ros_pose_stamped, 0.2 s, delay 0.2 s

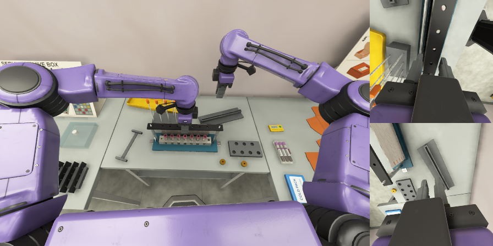R 560 -179 221, 0 0 -100, 100 -8 0, 16. L 431 -19 159, 0 0 -100, -100 7 0, 38. Base. Head -3 56. Camera 121 -3 648, 56 -3 -83, -5 -100 0
right_pose: {position: {x: 0.5596, y: -0.1793, z: 0.2213}, orientation: {x: 0.735, y: 0.678, z: 0.000, w: 0.000}}
right_gripper: {position: 0.0163}
left_pose: {position: {x: 0.4311, y: -0.0191, z: 0.1593}, orientation: {x: -0.681, y: 0.732, z: 0.001, w: 0.002}}
left_gripper: {position: 0.0377}
base: {forward: 0.0000, left: 0.0000, turn_left: 0.000}
head: {pan: -0.048, tilt: 0.979}

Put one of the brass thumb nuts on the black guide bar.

right_pose: {position: {x: 0.5597, y: -0.1795, z: 0.2214}, orientation: {x: 0.735, y: 0.678, z: 0.000, w: 0.000}}
left_pose: {position: {x: 0.4312, y: -0.0193, z: 0.1694}, orientation: {x: -0.684, y: 0.729, z: 0.001, w: 0.002}}
head: {pan: -0.047, tilt: 0.978}
